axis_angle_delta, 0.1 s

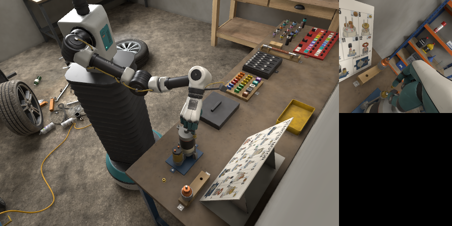R 588 -355 232, -1 -12 -99, -9 -99 12, 6, tips 15 32 123, 16 63 124, 6 43 73, -10 40 66, -21 39 59. Base. Camera 705 -924 970, -24 64 -73, 96 26 -10

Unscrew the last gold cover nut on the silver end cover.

position: -0.1 0.0 -0.5; rotation: 0.00 0.00 1.00 15.0; gripper: 0.0; thumb: 0.1 1.0 -0.2; index: 0.1 -0.9 -0.2; middle: 0.0 0.0 -0.3; ring: 0.0 0.0 -0.3; little: 0.0 0.0 -0.3
base: 0.0 0.0 0.0
